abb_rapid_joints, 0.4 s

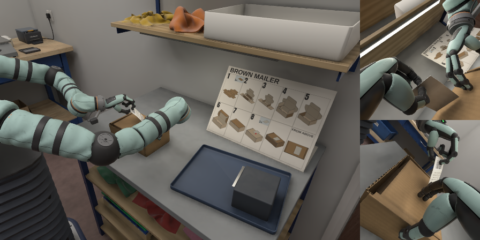R joints 56 47 -34 60 142 -100 -52, 559 -229 870, -1 24 -97, -7 97 24, 66, tips 12 -1 104, 17 77 105, 3 79 105. L joints 73 17 -78 97 7 -88 117, 537 -128 936, 68 -23 -70, -65 24 -72, 0, tips 15 -33 91, 16 -42 92, 5 -37 53. Torso joints 226. Base. Camera 138 -919 1415, 54 66 -52, 77 -63 -1
T_ROB_R: MoveAbsJ [56.3,46.9,-33.8,60.2,141.6,-100.4,-52.2], vmax, fine, tool0;
T_ROB_R: g_MoveTo 65.7;
T_ROB_R: Set_thumb [12.5,-0.7,104.0];
T_ROB_R: Set_index [17.4,76.6,105.3];
T_ROB_R: Set_middle [3.4,78.6,104.6];
T_ROB_L: MoveAbsJ [72.7,17.1,-78.2,96.9,6.8,-88.4,116.6], vmax, fine, tool0;
T_ROB_L: g_MoveTo 0.0;
T_ROB_L: Set_thumb [14.5,-33.4,90.8];
T_ROB_L: Set_index [16.3,-42.0,92.1];
T_ROB_L: Set_middle [5.4,-37.5,52.6];
Set_torso [226.1];
Set_base [0.0,0.0,0.0];

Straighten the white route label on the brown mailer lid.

T_ROB_R: MoveAbsJ [57.2,48.2,-34.0,61.4,142.5,-101.6,-50.0], vmax, fine, tool0;
T_ROB_R: g_MoveTo 63.6;
T_ROB_R: Set_thumb [13.0,0.5,104.2];
T_ROB_R: Set_middle [3.1,76.3,105.4];
T_ROB_L: MoveAbsJ [72.8,17.3,-77.8,97.2,7.1,-88.6,116.3], vmax, fine, tool0;
T_ROB_L: Set_thumb [17.5,-48.5,80.6];
T_ROB_L: Set_index [19.2,-27.2,80.2];
T_ROB_L: Set_middle [5.4,-37.5,52.5];
